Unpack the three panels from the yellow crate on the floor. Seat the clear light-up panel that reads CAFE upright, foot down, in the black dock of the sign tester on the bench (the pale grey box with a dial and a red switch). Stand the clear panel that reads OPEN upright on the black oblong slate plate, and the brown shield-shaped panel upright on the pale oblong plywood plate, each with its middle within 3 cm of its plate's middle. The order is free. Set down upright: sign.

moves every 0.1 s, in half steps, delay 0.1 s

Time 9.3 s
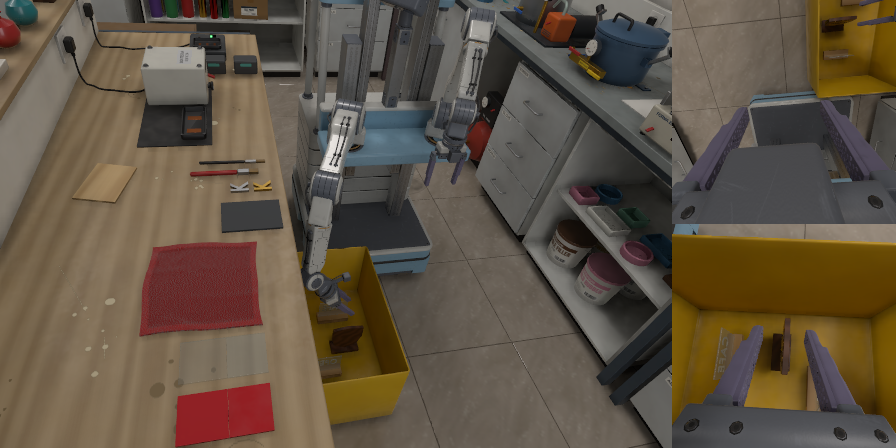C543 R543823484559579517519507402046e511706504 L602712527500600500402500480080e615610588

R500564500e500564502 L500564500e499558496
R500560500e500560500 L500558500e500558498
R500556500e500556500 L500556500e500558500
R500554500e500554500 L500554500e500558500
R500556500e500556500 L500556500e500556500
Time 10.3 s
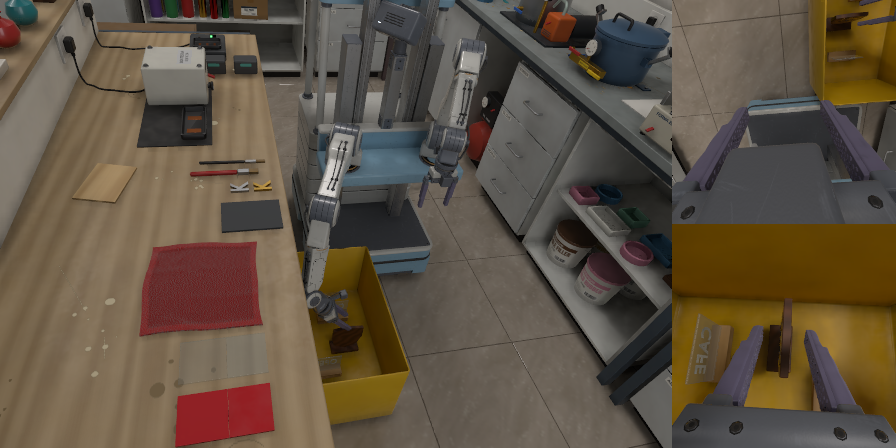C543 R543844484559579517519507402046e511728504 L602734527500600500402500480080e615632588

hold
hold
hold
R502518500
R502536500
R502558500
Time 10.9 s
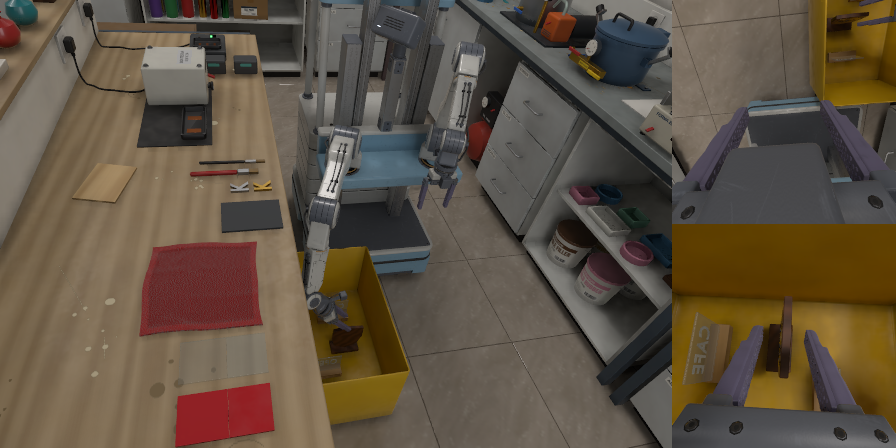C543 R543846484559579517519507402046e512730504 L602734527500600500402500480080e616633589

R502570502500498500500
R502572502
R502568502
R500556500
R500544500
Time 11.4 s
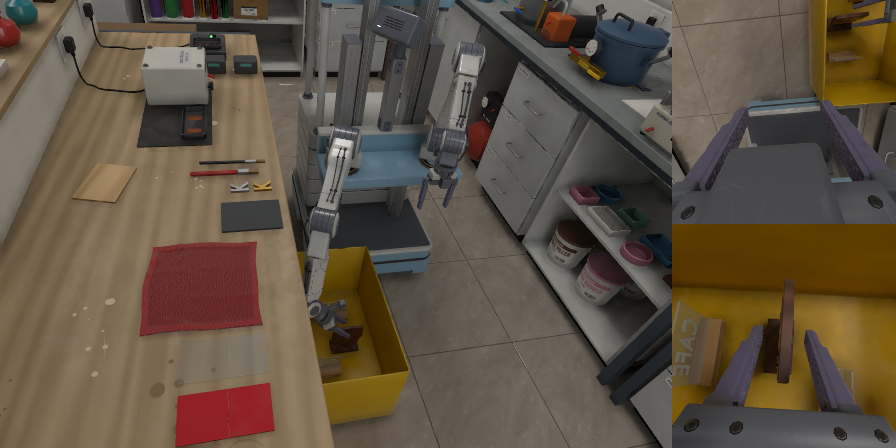C543 R543859484559579518520507402046e513746509 L602734527500600500402500480080e616633589

R500526500
R500514500
hold
hold
hold
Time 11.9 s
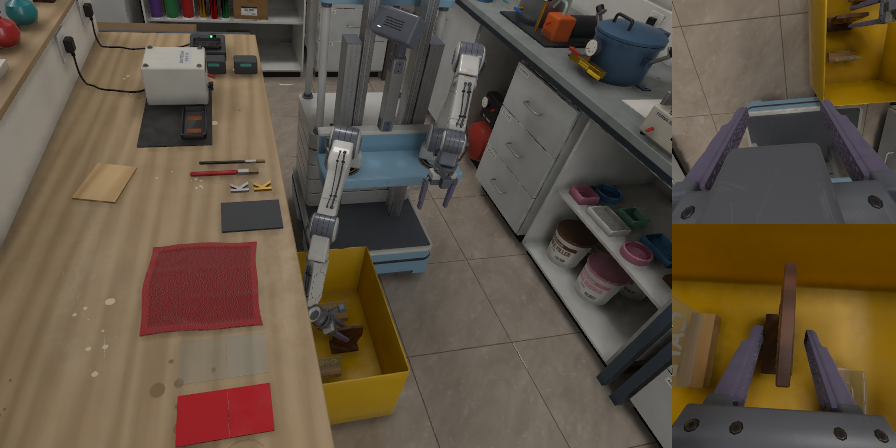C543 R543863484559579518520507402046e513751511 L602734527500600500402500480080e615633589

R500500500500500500460
R500500500500500500460
R500500500500500500460
R500500500500500500487
R500498500
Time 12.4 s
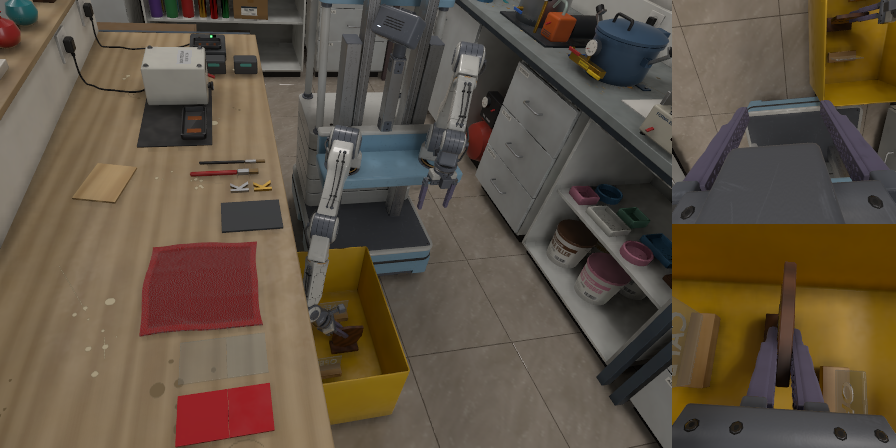C543 R543863484559579518520507402012e513751511 L602734527500600500402500480080e616633589

R500484500
R500466500
R498440498
R500422500
R500414500
R500420500
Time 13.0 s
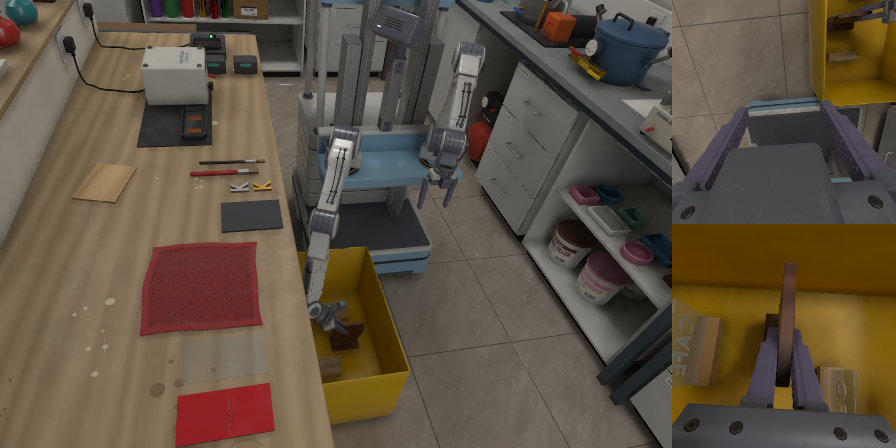C543 R543855484559579517519507402012e512737505 L602734527500600500402500480080e616633589

R500442500
hold
hold
hold
hold
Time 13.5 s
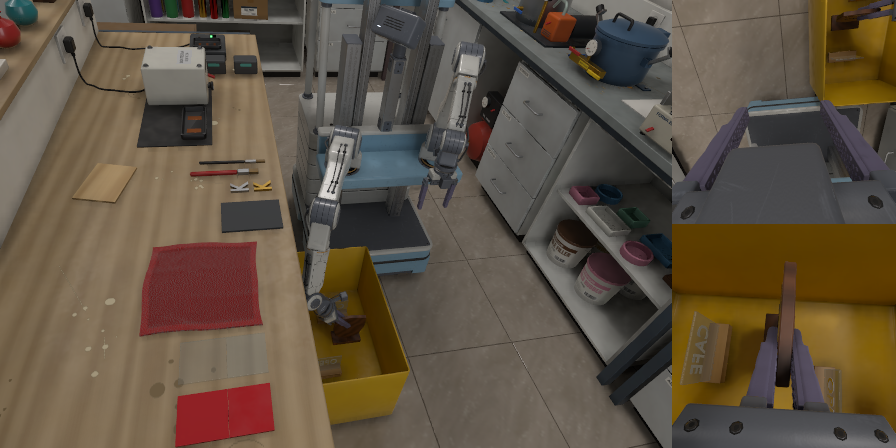C543 R543846484559579517520507402012e512729504 L602735527500600500402500480080e616633589

hold
R500494500 L500496500
R500488500e498490500 L500490500e500490500
R500480500e498482500 L500482500e500482500
R498472500e498474502 L500472500e500470498
R500464500e498466502 L500464502e500462498
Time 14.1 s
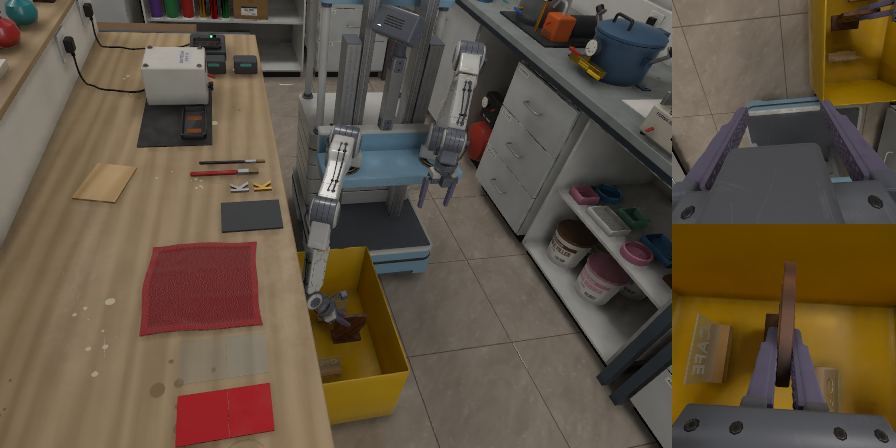C543 R543843484559579517520507402012e512727504 L602732527500600500402500480080e616631589

R500454500e498456502 L500456502e500454498
R500446500e498446500 L500448502e500448498
R500438500e498438500 L500440500e500444500
R500430500e498430498 L500432500e501442504
R500428500e498428498 L500430500e501442504
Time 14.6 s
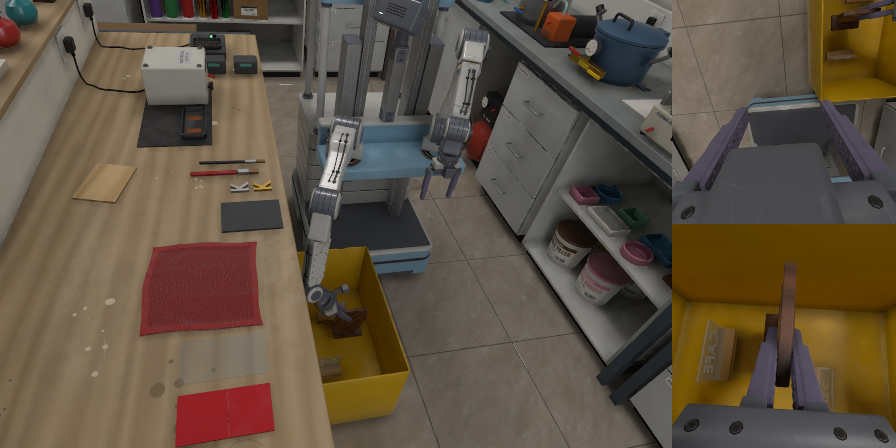C543 R543833484559579517519507402012e512716504 L602722527500600500402500480080e616621589

R500434500e498434500 L502436500e502442502
R500436500500500498500e498438500 L500438500e500442500
R500440502e498442500 L500442500e500442498
R500440500e498442500 L500442500e500442498
R500440500e498440500 L500442500e500442498
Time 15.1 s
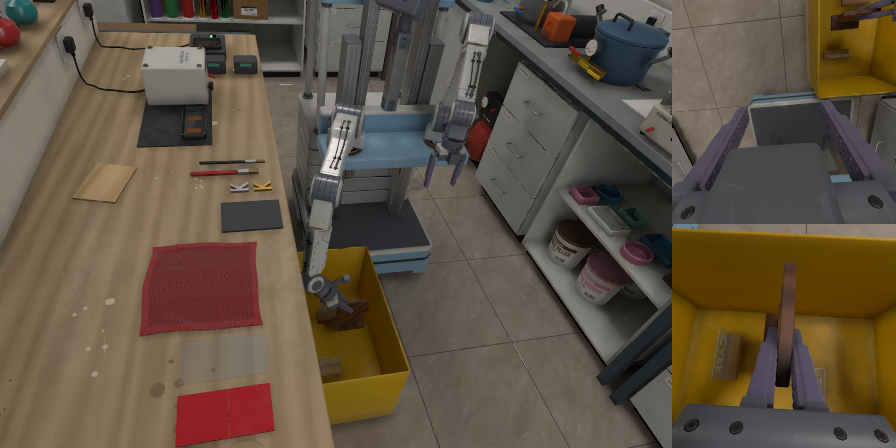C543 R543820484559579517519507402012e512704503 L602709527500600500402500480080e616609590

R500440500e500440500 L500440500e500442500
R500442500e500442500 L500442500e500442498
R500440500e500440500 L500440500e500442500
R500442500e500442500 L500444500e500442498
R500440500e500438500 L500442500e500442500
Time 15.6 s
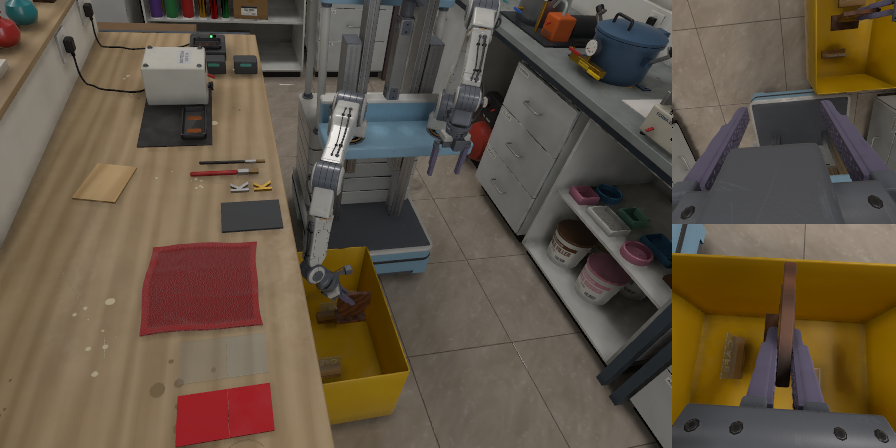C543 R543809484559578517519507402012e512692503 L602697527500600500402500480080e616597590

R498440500e500440500 L500442500e500442498
R498438500e500438500 L500440500e500442500
R498440500e500440500 L500440500e500442500
R500442500e500442500 L500442500e500442498
R500440502e500440500 L500442500e500442500
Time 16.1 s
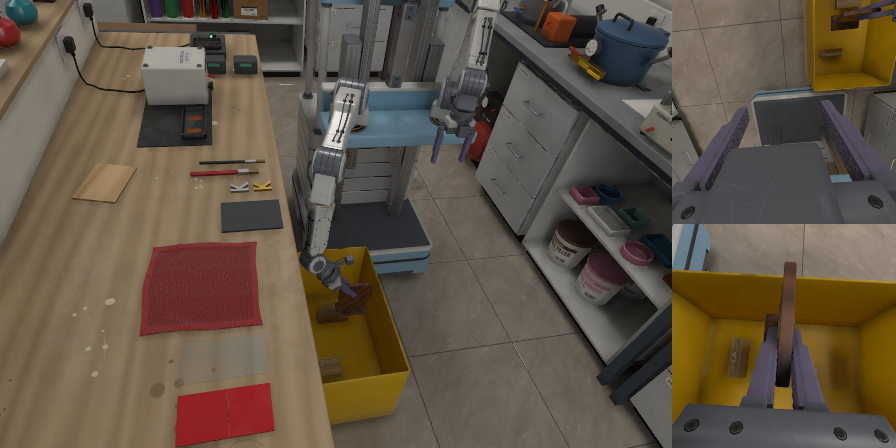C543 R543797484559579517519507402012e511681503 L602686527500600500402500480080e616586590

R500440500e500440500 L500442500e500442498
R500442500e500440500 L500444500e500442498
R500440500e500440500 L500442500e500442500
R500442500e500442500 L500444500e500442498
R500440500e500440500 L500442502e500442500
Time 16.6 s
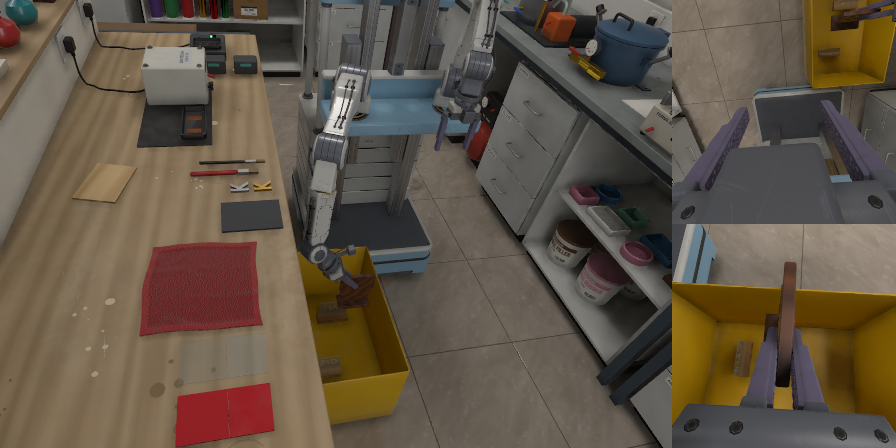C543 R543786484559578517519507402012e511669503 L602675527500600500402500480080e616574589

R500438500e500438500 L500440502e500442500
R500442500e500442500 L500442500e500442500
R500442500e500442500 L500442500e500442498
R500442500e500442500 L500444500e500442498
R500438500e500438500 L500440500e500442500
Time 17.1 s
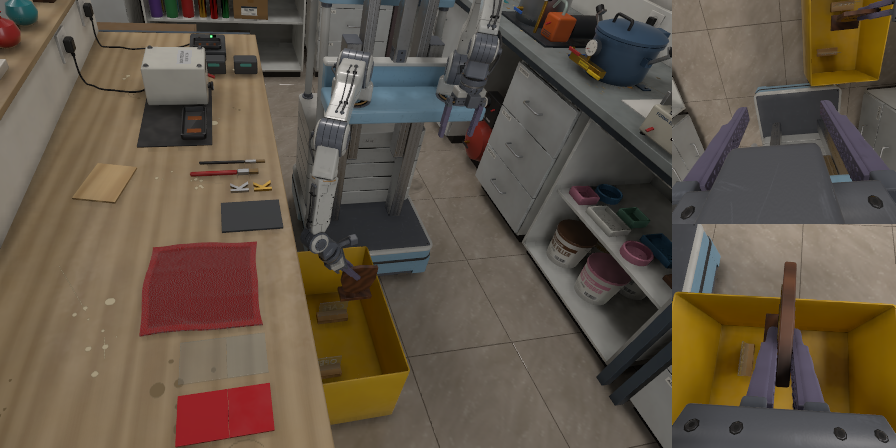C543 R543775484559578517519507402012e512658504 L602663527500600500402500480080e616563589

R500440500e500440500 L502442500e500442500
R500440500e500440500 L500442500e500442500
R500442500e500442500 L500442500e500442498
R500440500e500440500 L500442500e500442498
R500438500e500438500 L500440500e500442500
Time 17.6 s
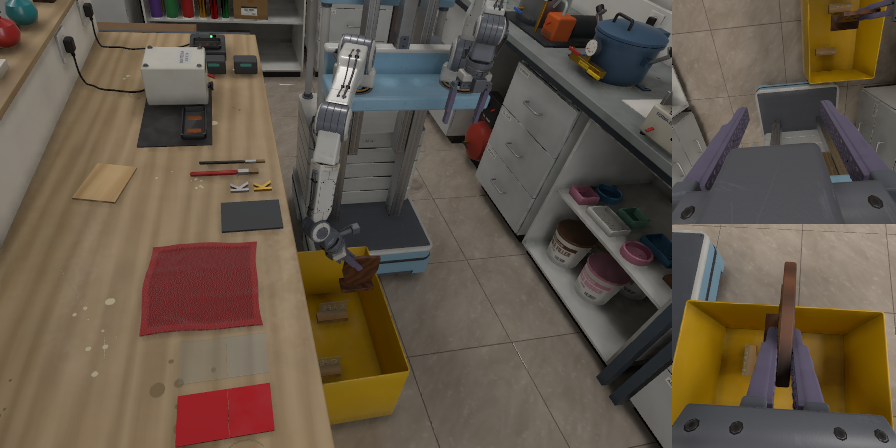C543 R543763484559578517519507402012e512646504 L602652527500600500402500480080e616551589

R500440500e500438500 L500442500e500442500
R498442500e500440500 L500442500e500442500
R498446500e500446500 L500448502e498442498
R500452500e500454502 L500454502e499444494
R500460500e500460502 L500462502e499452494
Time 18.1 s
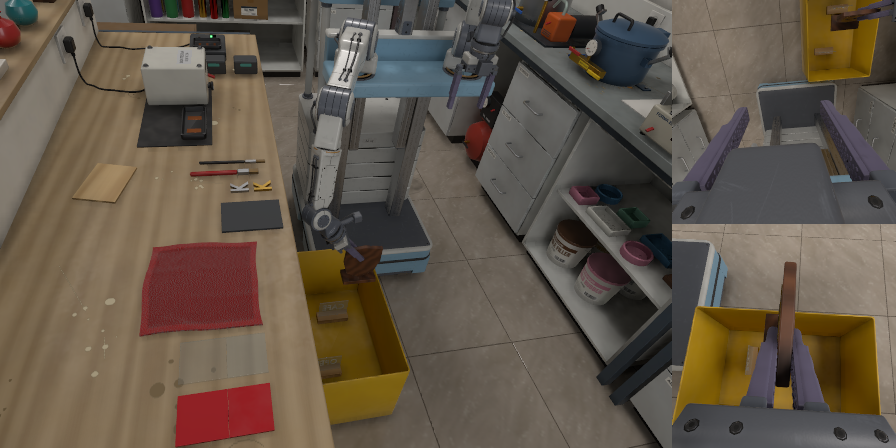C543 R543752484559578517519507402012e512636504 L602641527500600500402500480080e616540589

R500470500e500470502 L500470500e499464494
R500478500 L502480500e500478498
hold
hold
L500496500
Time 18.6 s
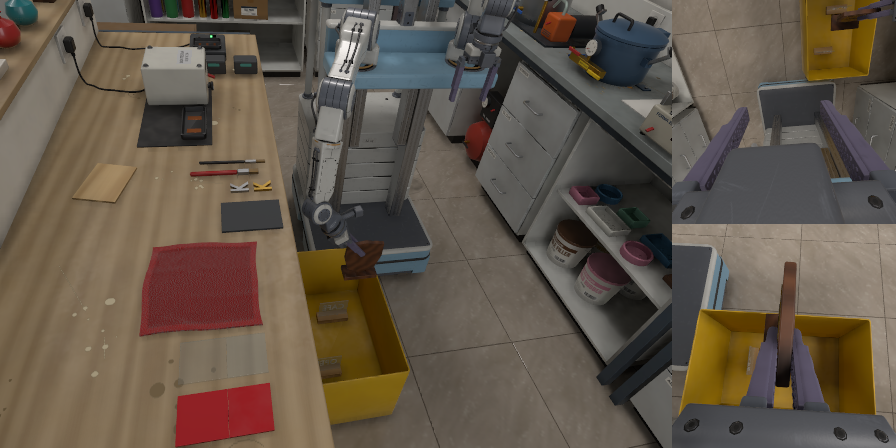C543 R543748484560578517520507402012e512632504 L602637527500600500402500480080e616535589

hold
hold
hold
R501478504500492500500
R501458506500484500500
R502430509500472500500
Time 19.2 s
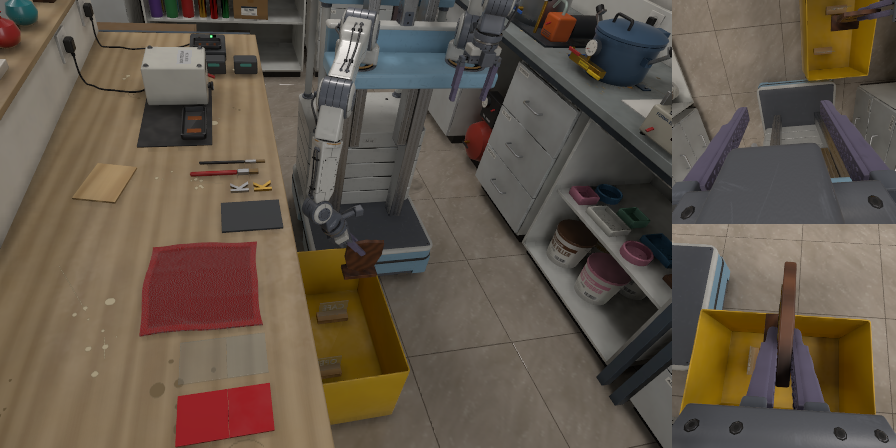C543 R543746484559579519523507403012e512630503 L602637527500600500402500480080e616535589

R502408511500464500500
R501382516500454500500
R499362518500446500500
R494346519500440498500
R488338518502436498500
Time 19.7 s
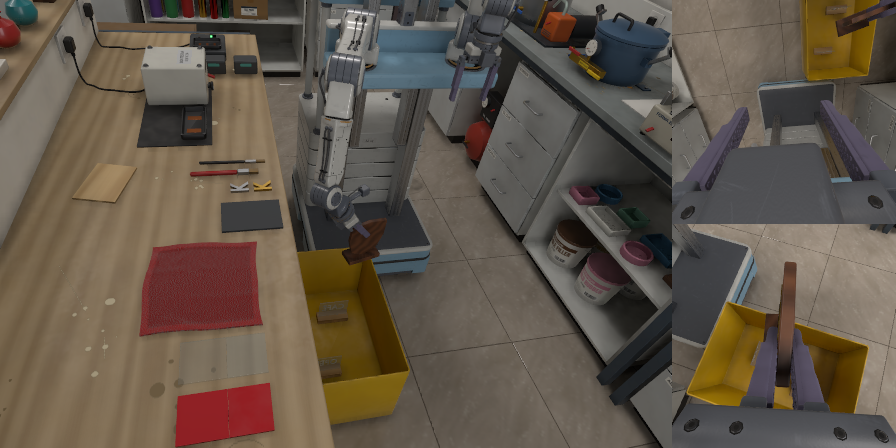C543 R543724487550579536551507414012e517610502 L602637527500600500402500480080e616535589

R480334519502434498500
R470332517502434500500
R458330514500432500500
R449330510500434500500
R437332508500434500500
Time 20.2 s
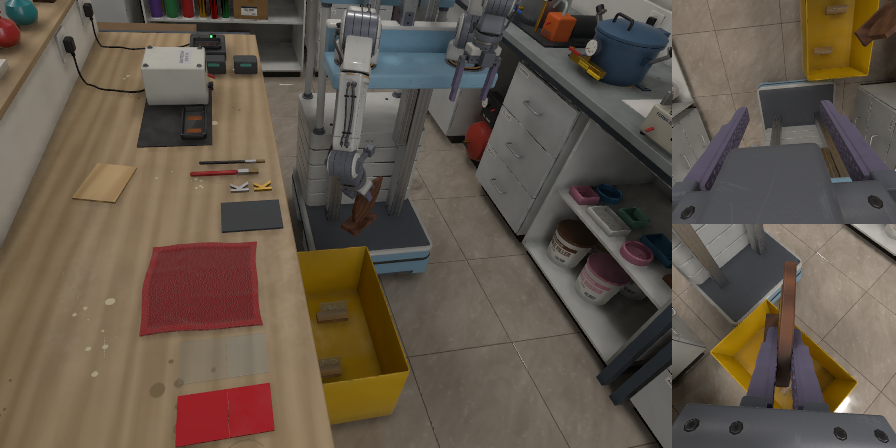C543 R537691490529579554583507445012e522588506 L602637527500600500402500480080e616535589

R428334504502434500500
R416338502502434500500
R408344500502434500500
R399352497502434500500
R391358495502434500500
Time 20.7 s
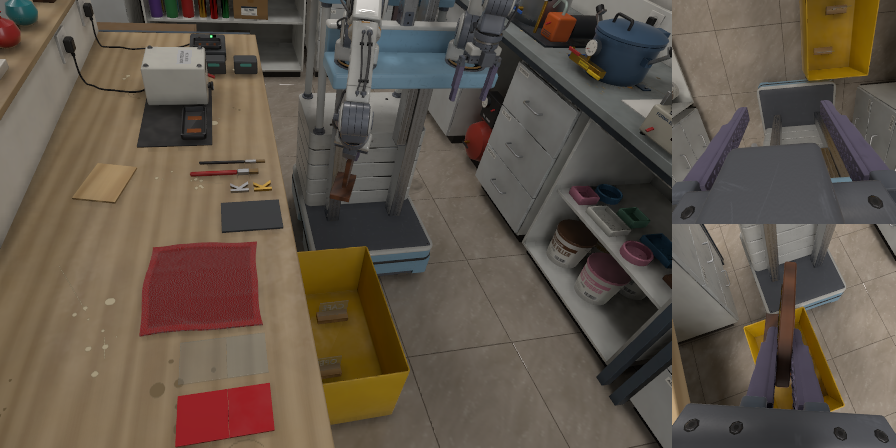C543 R521660491502579562599507487012e524572514 L602637527500600500402500480080e616535589

R381370491502434500500
R374380490500434500500
R366396486500434500500
R361408483500434500500
R353422482502434500500
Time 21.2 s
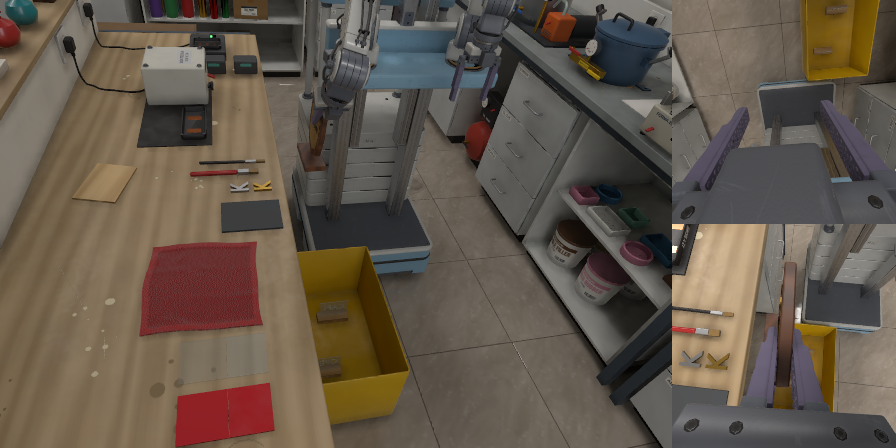C543 R496637489475579556595507532012e520562522 L602637527500600500402500480080e616535589

R347434478502434500500
R341446477502432502500
R336456474500432502500
R332468473500432502500
R330476473500434500500
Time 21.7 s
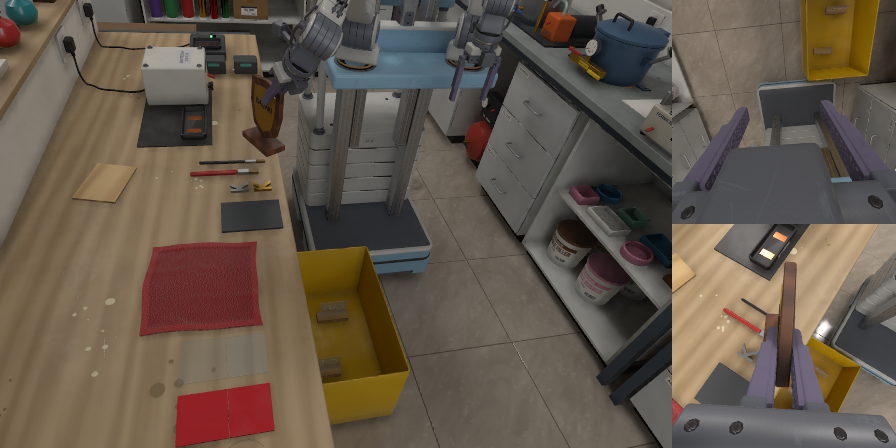C543 R465627484453579540571507570012e513558528 L602637527500600500402500480080e616535589

R326486470500434500500
R326492470500432500500
R325498468500432502500
R323504468500432502500
R323512468500434502500
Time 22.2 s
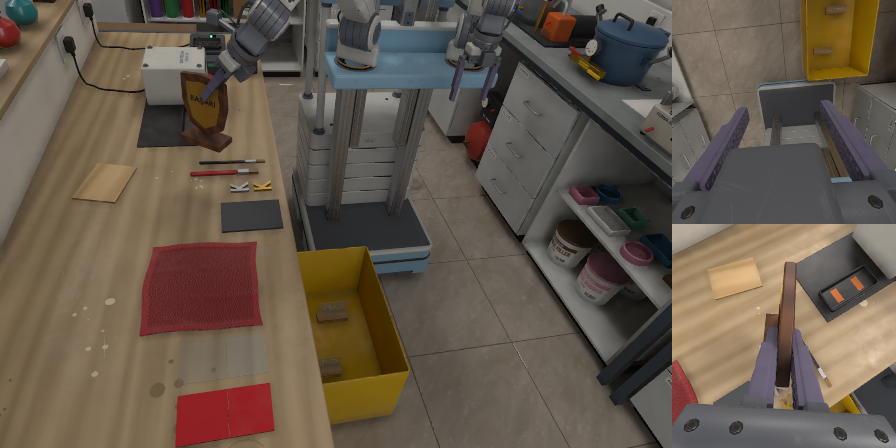C543 R431625479440579516533506594012e502557532 L602637527500600500402500480080e616535589

R323518466498434502500
R327524466498436502500
R327526466498436502500
R333534469498438502500
R341540471498442502500
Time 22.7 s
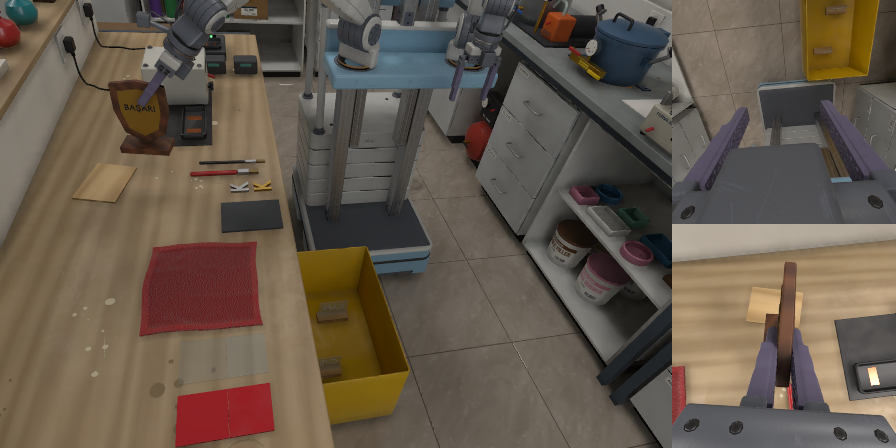C543 R397630473440579489490506599012e484568534 L602637527500600500402500480080e616535589

R362548475498450502500
R388554478497458504500
R423556485497470504500
R453552489498482502500
R477536493
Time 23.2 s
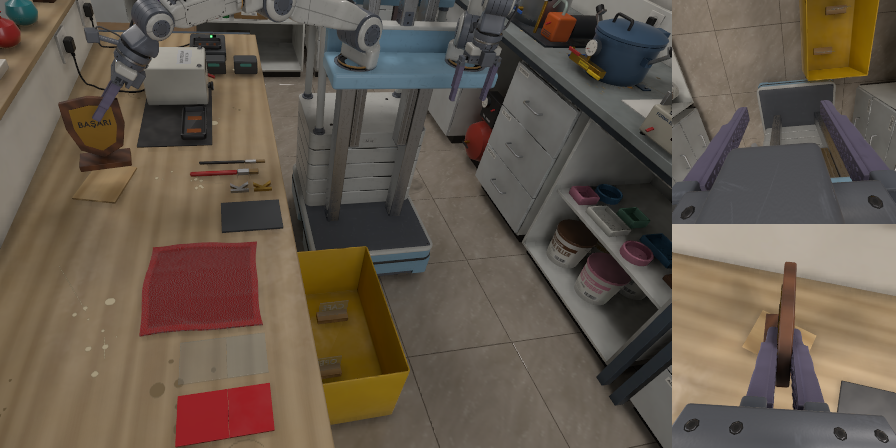C543 R377639470444579474465506593012e469586534 L602637527500600500402500480080e616535589

hold
R496506499
hold
R500498500498500502500
R500498500
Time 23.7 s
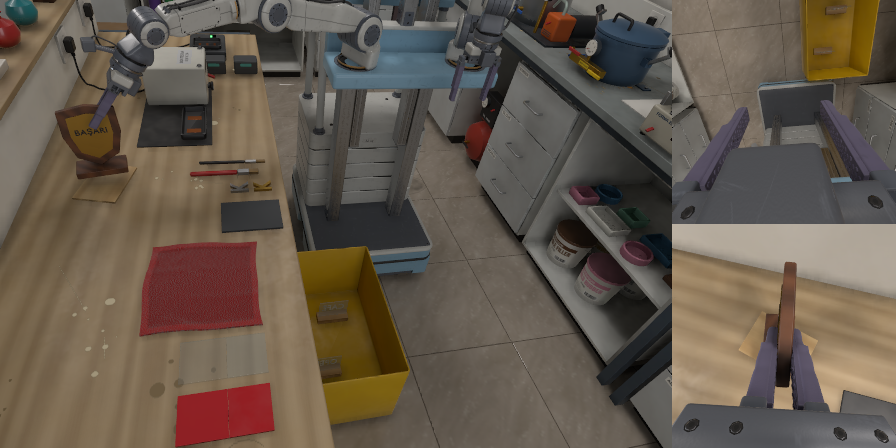C543 R375643469445579472463507593012e467592533 L602637527500600500402500480080e616535589

hold
hold
hold
R498508498
R499518496
R499530496500498500500
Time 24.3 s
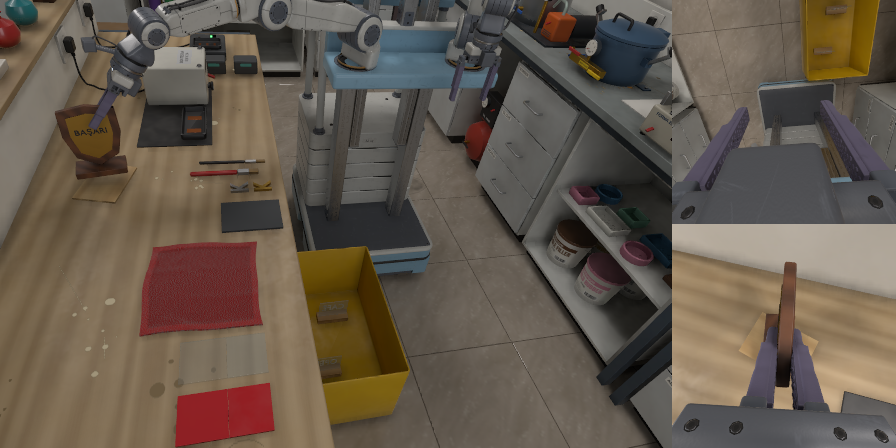C543 R375644469445578472463507592012e467592534 L602637527500600500402500480080e616535589

R499534496
R498532498
R500532500
R500524500
R500518500
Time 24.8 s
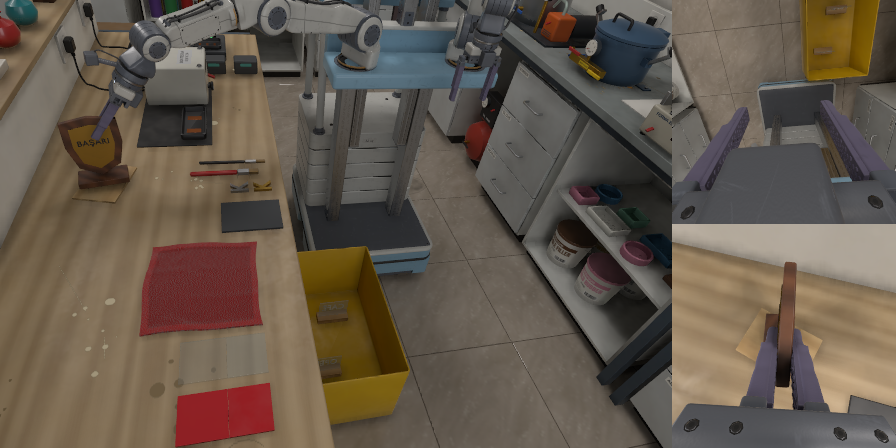C543 R375651468445578471462507592012e466595533 L602637527500600500402500480080e616535589

R500510500
hold
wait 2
R500506500502500500534
hold
hold
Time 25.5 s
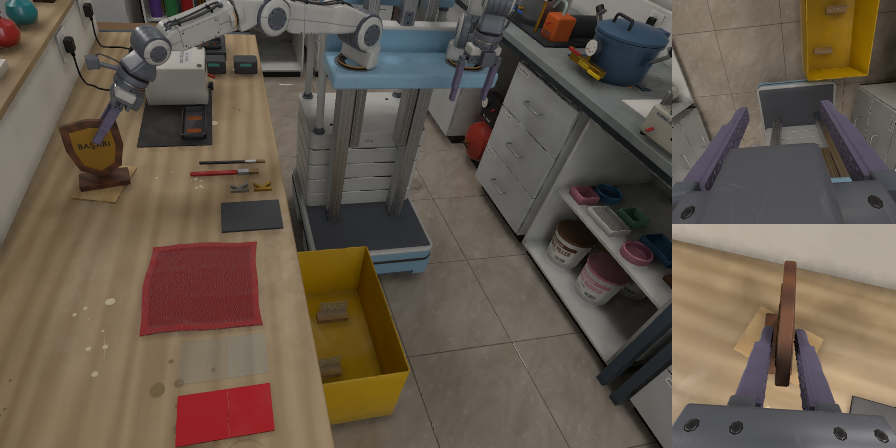C543 R375652468445579472462507592046e466595533 L602637527500600500402500480080e616535589

hold
R502488502
R507468503
R515442507
R524418511
R546410513
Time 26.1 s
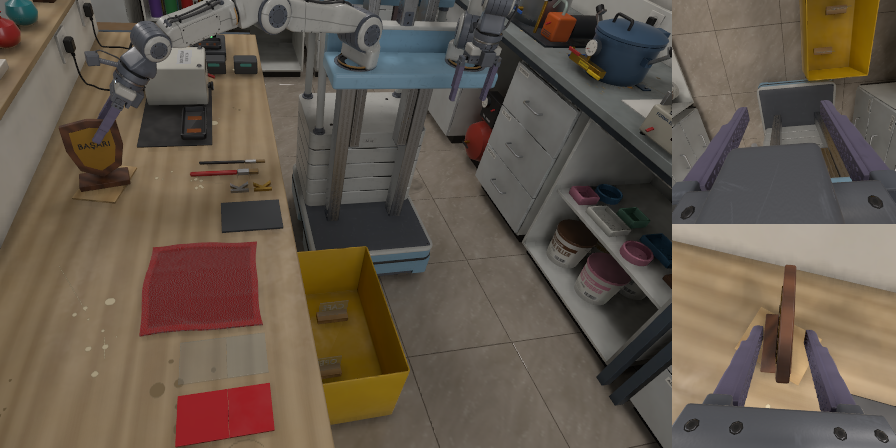C543 R375649469445578472462506592046e467592533 L602637527500600500402500480080e616535589

R577408515500502500500
R612426512500504500500
R641454509502506500500
R660484507
R669506502504506501500
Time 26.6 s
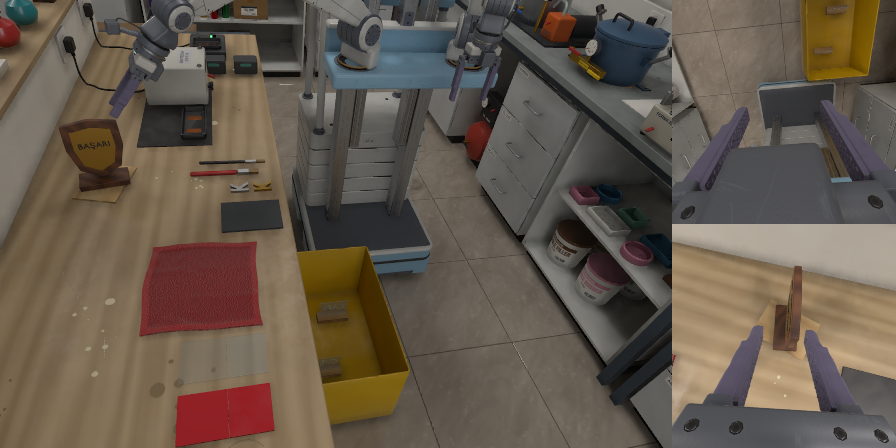C543 R394632471444578473464506593046e483564538 L602637527500600500402500480080e616535589

R671520501
R669530498502506500500
R669536498502508498500
R667540498502508500500
R666544498504508501500
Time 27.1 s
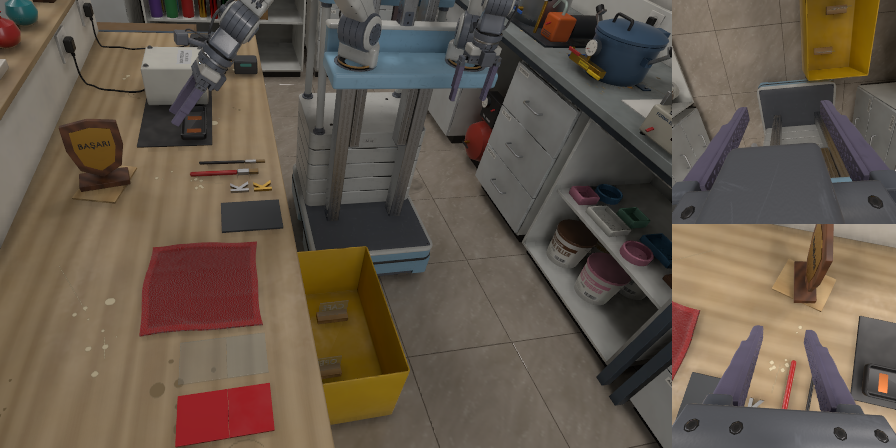C543 R427637470442578476467504594046e501552540 L602637527500600500402500480080e616535589

R662548497504508501500
R660554494504508501500
R658558492504508501500
R656566492504510501500
R653572491502510500500
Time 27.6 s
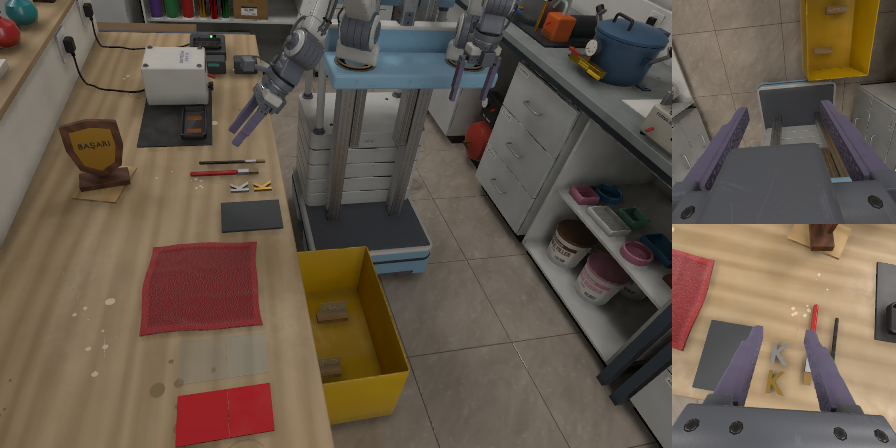C543 R459647469440578481472501596046e515551535 L602637527500600500402500480080e616535589

R647582490502510500500
R641590487504508503500
R635600486504508503500
R628610482504506503500
R618620480502506500500
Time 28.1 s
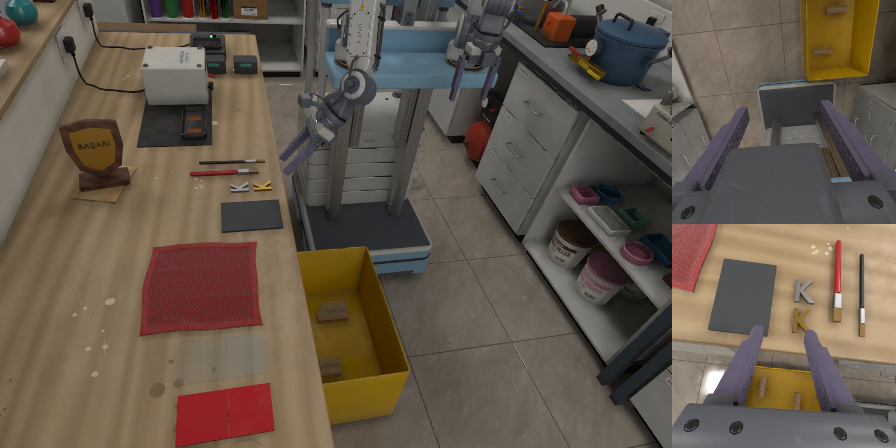C543 R488664466438577487478499598046e529561522 L602637527500600500402500480080e616535589

R606630480502506500500
R594640480
R583646480500504500500
R571652479
R563656480
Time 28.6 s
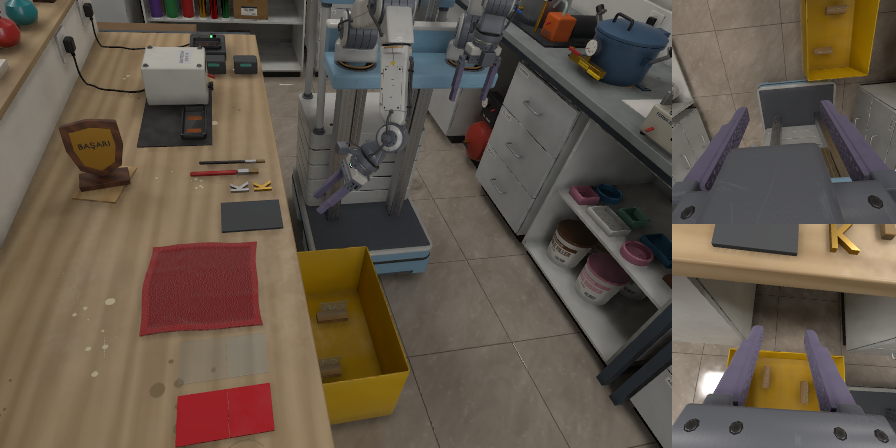C543 R506687462437577490481498598046e540579511 L602637527500600500402500480080e616535589

R553658480
R545658480498498500500
R536646483
R529630485496496499500
R523606488
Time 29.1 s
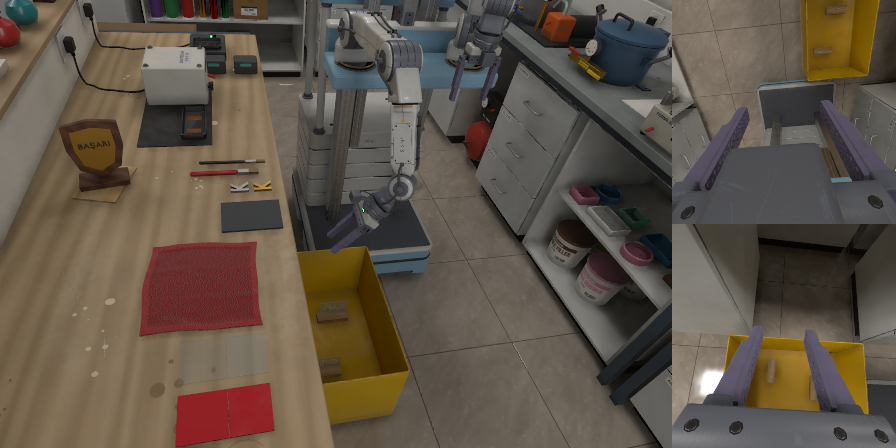C543 R517718458436577490482498598046e547608504 L602637527500600500402500480080e616535589

R516584491
R511558494
hold
R503514496
hold
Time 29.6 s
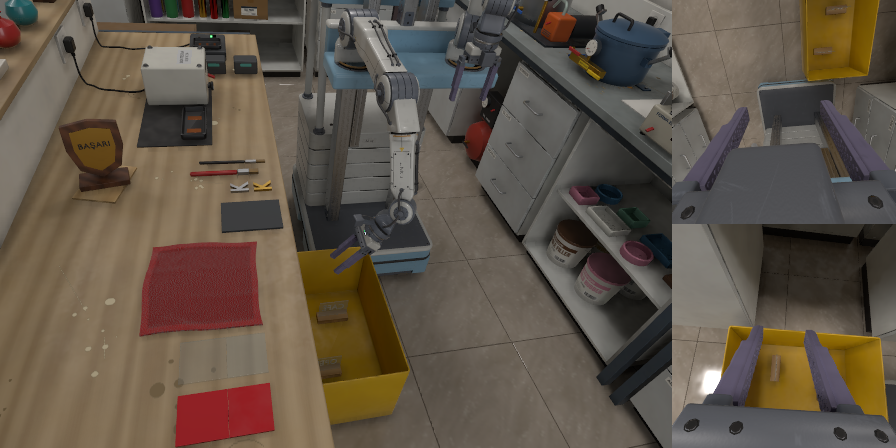C543 R520734456437577488481499598046e549625504 L602637527500600500402500480080e616535589

hold
R500500500
hold
L500502500
R500504500 L500506500
R500512500e500510500 L500514500e500512498
R500522500e500520500 L500522500e500522500
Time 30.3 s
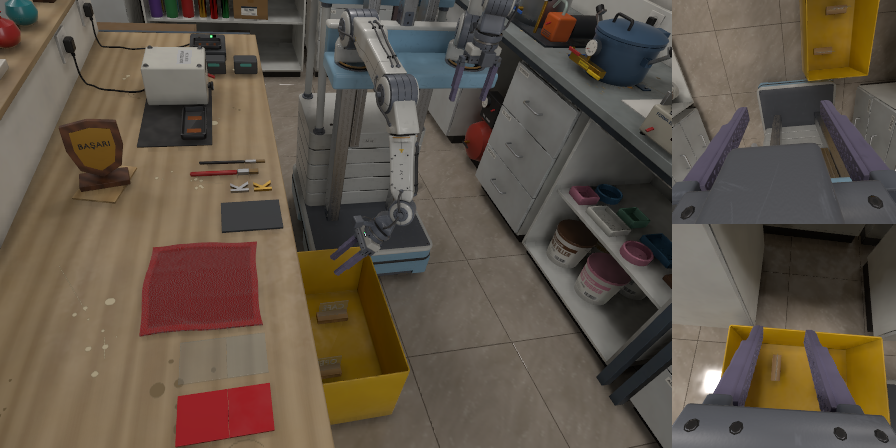C543 R520735456437577488480499598046e549626504 L602637527500600500402500480080e615535588

R500532500e500530500 L500530500e500534502
R500538500e500538500 L500538500e500542502
R500546500e500546500 L500546500e500548500
R500556500e500554500 L500554500e500552498
R500564500e500564502 L500562500e499556494
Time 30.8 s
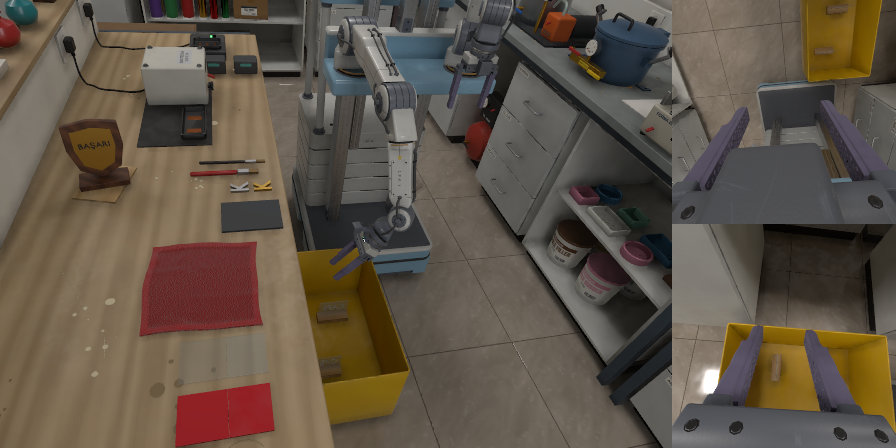C543 R520742456437577488480499598046e549634504 L602644527500600500402500480080e615544588

R500566500e500566502 L500566502e499556494
R500560500e500560500 L500562500e499556496
R500558500e500558500 L500558500e500556498
R500556500e500554500 L500556500e500556500
R500556500e500554500 L500556500e500556500
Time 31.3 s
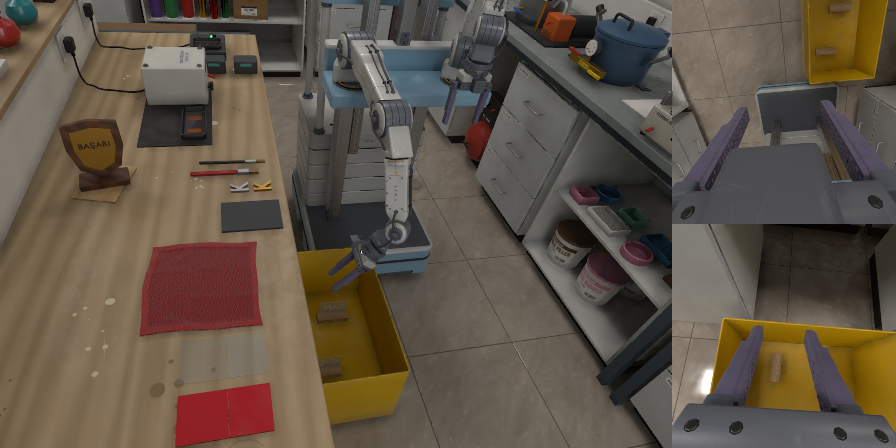C543 R520755456437577488480499598046e549647504 L602657527500600500402500480080e615555588

R500556500e500554500 L500556500e500556500
R500556500e500556500 L500556500e500556498
R500556500e500554500 L500554500e500556500
R500554500e500552500 L500552500e500556500
R500556500e500554500 L500554500e500556500
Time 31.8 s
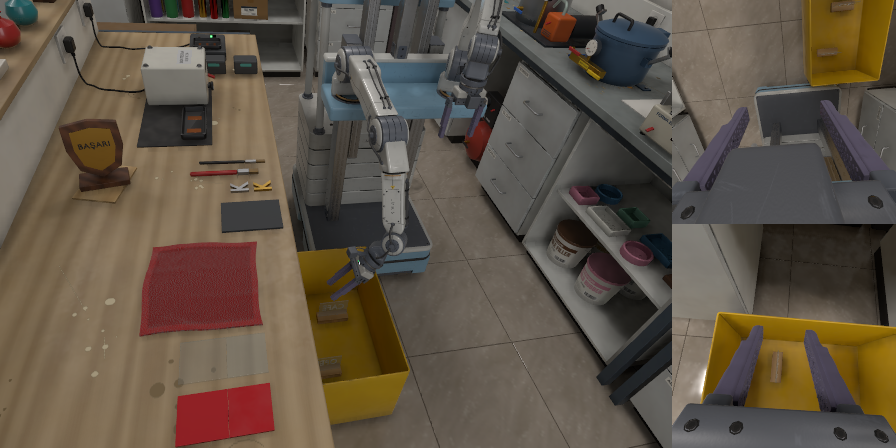C543 R520766456437577488480499598046e549658504 L602668527500600500402500480080e615566588

R500554500e500554500 L500554500e500556500
R500554500e500554500 L500556500e500556500
R500554500e500552500 L500554502e500556500
R500554500e500552500 L500554502e500556500
R500554500e500552500 L500554500e500556500
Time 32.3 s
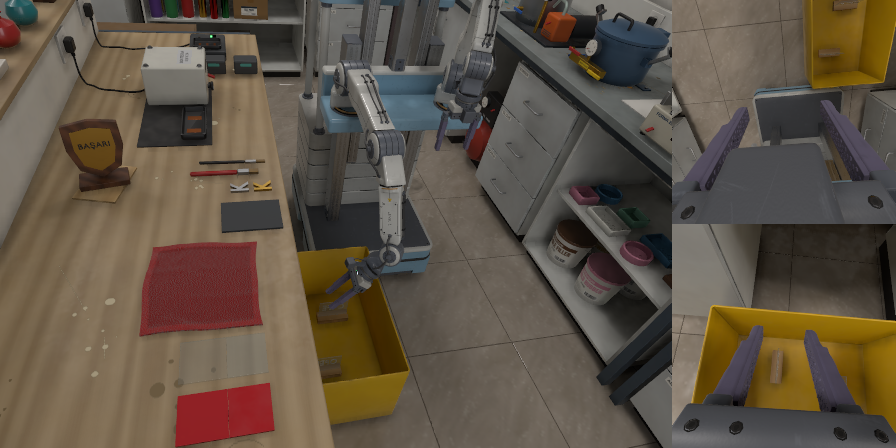C543 R520777456437577488480499598046e549669504 L602679527500600500402500480080e615577588

R500558500e500556500 L500558500e500556498
R500558500e500556500 L500558500e500556498
R500556500e500556500 L500556500e500556498
R500554500e500554500 L500554500e500556500
R500554500e500552500 L500554500e500556500
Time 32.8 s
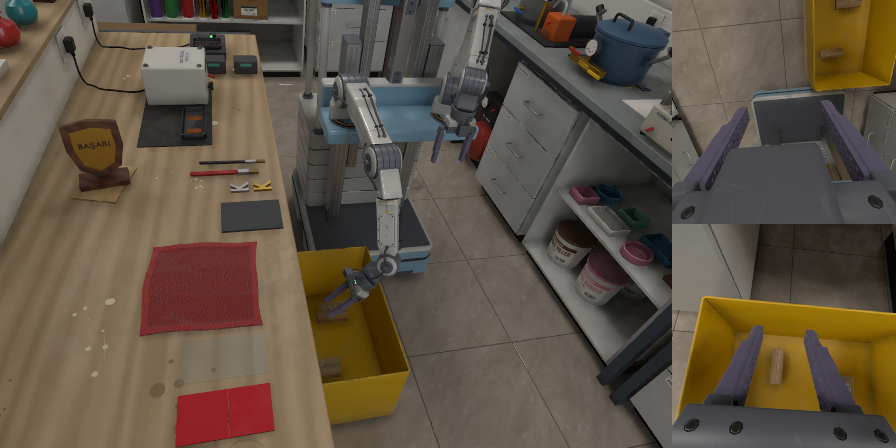C543 R520788456437577488480499598046e549680504 L602690527500600500402500480080e615588588

R500554500e500552500 L500554500e500556500
R500556500e500556500 L500556500e500556498
R500556500e500556500 L500556500e500556500
R500554500e500554500 L500554500e500556500
R500556500e500556500 L500556500e500556500
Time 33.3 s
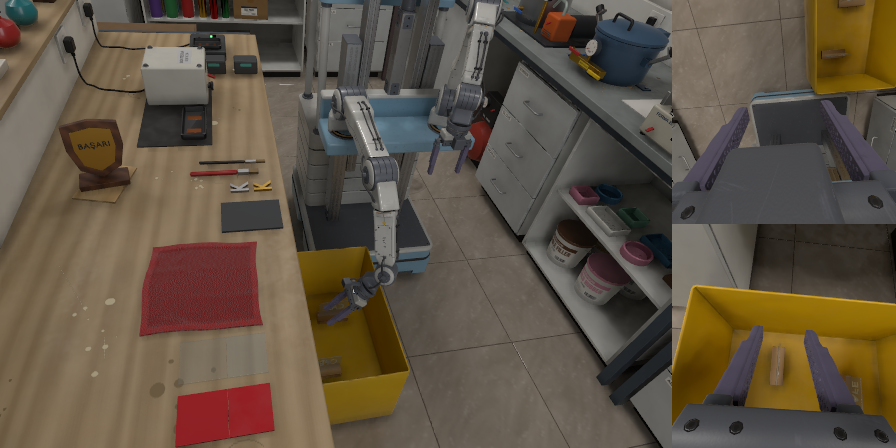C543 R520799456437577488480499598046e549691504 L602701527500600500402500480080e615599588

R500554500e500552500 L500552500e500556500
R500556500e500554500 L500554500e500556500
R500556500e500554500 L500554500e500556500
R500556500e500554500 L500556500e500556500
R500556500e500556500 L500558500e500556498
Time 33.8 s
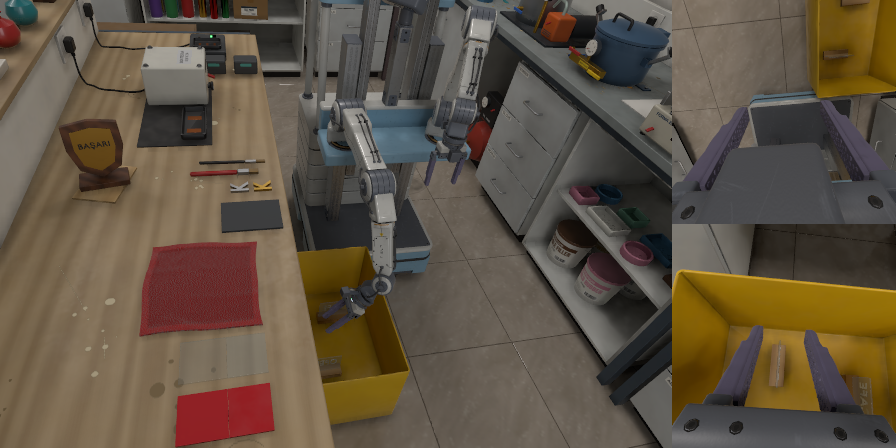C543 R520810456437577488480499598046e549702504 L602712527500600500402500480080e615610588

R500554500e500554500 L500556500e500556500
R500554500e500554500 L500556502e500556500
R500554500e500554500 L500554502e500556500
R500554500e500554500 L500554500e500556500
R500556500e500554500 L500554500e500556500
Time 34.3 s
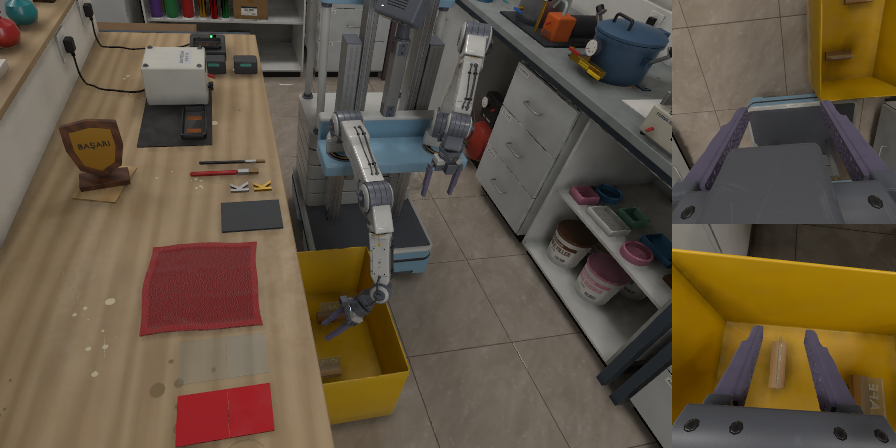C543 R520821456437577488480499598046e549713504 L602723527500600500402500480080e615621588

R500556500e500556500 L500554500e500556500
R500554500e500552500 L500552500e500556500
R500548500e500546498 L500548500e501556504
R500540500e500538498 L500540500e501552506
R500530500e500530498 L500532500e501540504
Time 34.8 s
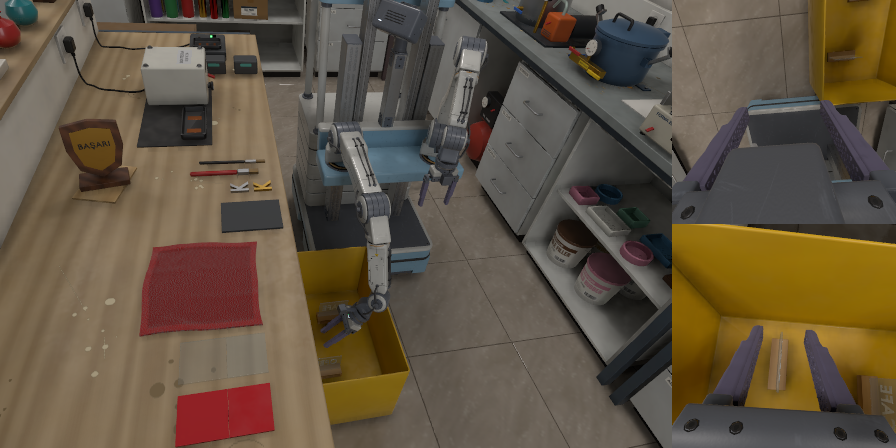C543 R520831456437577488480499598046e549723504 L602733527500600500402500480080e615632588

R500522500 L500522500e500528502
hold
hold
hold
hold
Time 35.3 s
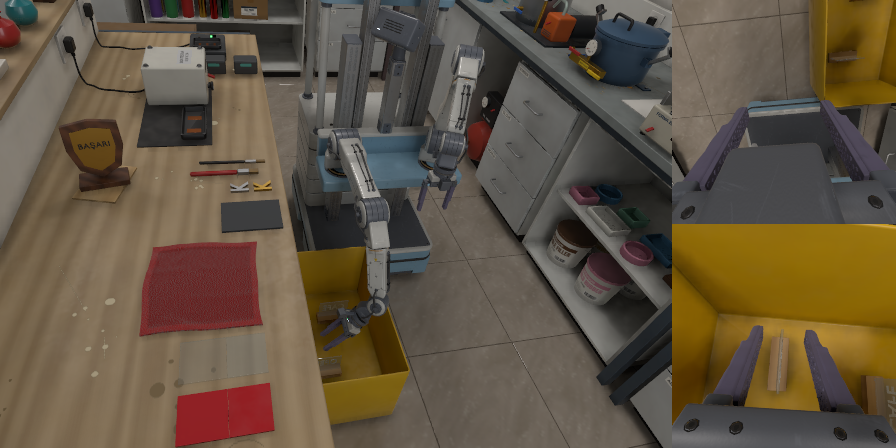C543 R520835456437577488480499598046e549725504 L602736527500600500402500480080e616635589

R500504500 L500504500
R500516500e500514500 L500516500e500514498
R500532500e500532500 L500532500e500532498
R500552500e500550500 L500552500e498548498
R500564500e500564502 L500564500e499556494
R500566500e500566502 L500566500e499558494
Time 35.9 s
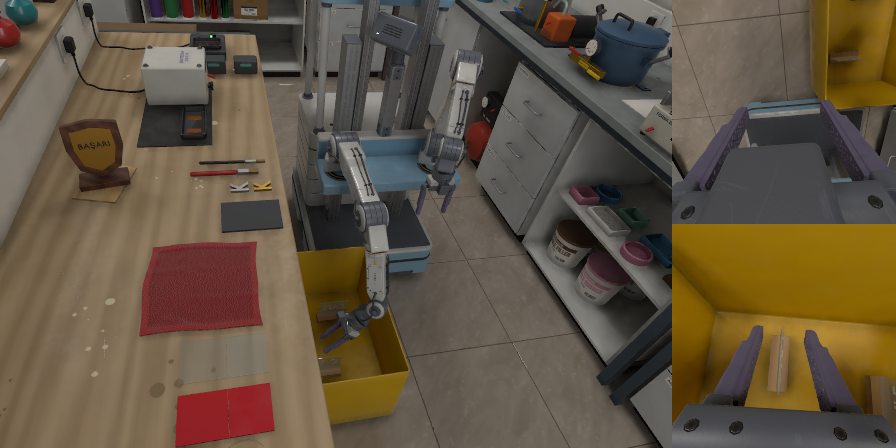C543 R520841456437577488480499598046e549732504 L602743527500600500402500480080e615641588

R500562500e500562500 L500562500e499558496
R500556500e500556500 L500556500e500558500
R500546500e500542498 L500544500e501556506
L500528500e501540506
hold
